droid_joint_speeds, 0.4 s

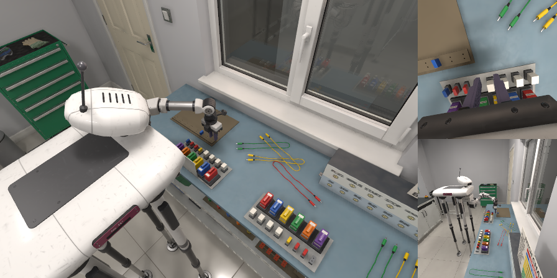R joints -77 101 87 128 79 85 -50, 611 76 137, 1 0 -100, -1 -100 0, 26. Torso joints 597. Base. Camera 6 -587 1127, 43 51 -75, 67 -73 -10

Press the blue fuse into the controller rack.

[-0.25, -0.10, 0.14, -0.50, 0.12, 0.01, 0.76, 0.77, 0.000, 0.000, 0.000, 0.000]
